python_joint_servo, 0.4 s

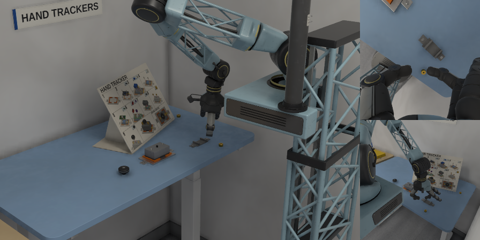R joints -44 66 -54 145 114 51 -50, 441 -51 930, 11 -1 -99, 60 -80 8, 33, tips 0 -31 158, 30 125 157, 0 26 160, -30 121 160. Torso joints 692. Base. Camera -758 1565 1791, 60 -71 -38, -77 -64 0
arm.servo_j([-0.771, 1.157, -0.937, 2.523, 1.992, 0.882, -0.881])
arm.gripper.move(0.033)
arm.move_thumb(0.000, -0.031, 0.158)
arm.move_index(0.030, 0.125, 0.157)
arm.move_middle(0.000, 0.026, 0.160)
arm.move_ring(-0.030, 0.121, 0.160)
torso.move(0.692)
base.move(0.000, 0.000, 0.000)

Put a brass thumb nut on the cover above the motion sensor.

arm.servo_j([-0.662, 1.283, -0.943, 2.488, 1.952, 0.957, -1.066])
arm.gripper.move(0.030)
arm.move_thumb(0.000, -0.027, 0.158)
arm.move_index(0.030, 0.124, 0.157)
arm.move_middle(0.000, 0.025, 0.160)
arm.move_ring(-0.030, 0.125, 0.157)
